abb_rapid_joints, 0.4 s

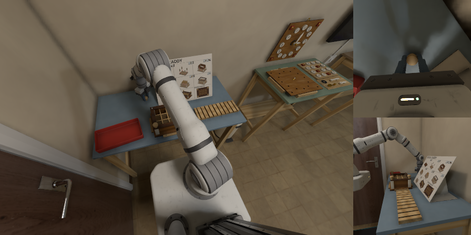R joints -16 59 72 0 49 -29, 698 184 22, -1 0 -100, 71 -71 0, 29. Torso joints 538. Base. Camera -7 132 738, 54 -15 -83, -26 -97 0
MoveAbsJ [-16.1,59.0,72.4,-0.2,48.9,-28.8], vmax, fine, tool0;
g_MoveTo 29.2;
Set_torso [538.0];
Set_base [0.0,0.0,0.0];

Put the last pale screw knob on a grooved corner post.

MoveAbsJ [-16.1,57.5,73.0,-0.2,49.9,-28.8], vmax, fine, tool0;
g_MoveTo 0.0;
